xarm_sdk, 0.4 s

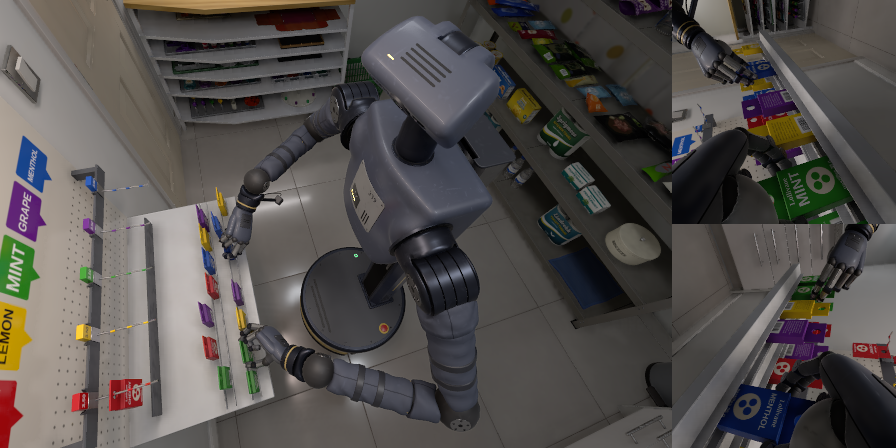R 464 -133 72, 70 -3 -71, 4 100 0, 50, tips 15 14 124, 24 79 126, 6 80 126, -10 40 66, -21 39 60. L 463 185 73, 85 0 -53, 0 100 0, 49, tips 15 -15 124, 23 -79 125, 6 -79 125, -10 -40 65, -21 -40 59. Base. Camera 346 311 948, -23 -42 -88, -94 31 9
right.set_servo_cartesian([464.4, -133.3, 72.3, 179.7, 44.5, 177.3])
right.set_gripper_position(442)
right.move_thumb(15.0, 14.2, 124.4)
right.move_index(23.6, 78.6, 125.8)
right.move_middle(6.5, 79.6, 125.6)
right.move_ring(-10.0, 39.9, 66.1)
right.move_little(-21.0, 38.8, 59.7)
left.set_servo_cartesian([463.0, 185.0, 72.6, -179.7, 58.1, -179.9])
left.set_gripper_position(430)
left.move_thumb(15.4, -15.1, 124.2)
left.move_index(23.4, -78.5, 125.3)
left.move_middle(6.3, -78.7, 125.1)
left.move_ring(-10.0, -40.4, 64.7)
left.move_little(-21.3, -39.6, 58.5)
base.move(0.0, 0.0, 0.0)

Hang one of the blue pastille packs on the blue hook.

right.set_servo_cartesian([487.6, -145.9, 148.1, 179.8, 44.6, 177.8])
right.set_gripper_position(294)
right.move_thumb(16.1, 25.7, 123.3)
right.move_index(22.8, 71.8, 125.2)
right.move_middle(6.4, 71.8, 124.2)
right.move_ring(-10.0, 40.3, 61.3)
right.move_little(-20.2, 39.4, 54.9)
left.set_servo_cartesian([479.5, 161.7, 148.7, -179.7, 57.0, -180.4])
left.set_gripper_position(290)
left.move_thumb(15.9, -26.0, 122.8)
left.move_index(23.5, -70.7, 124.5)
left.move_middle(6.3, -71.8, 124.1)
left.move_ring(-10.0, -40.4, 60.5)
left.move_little(-20.3, -40.6, 54.8)
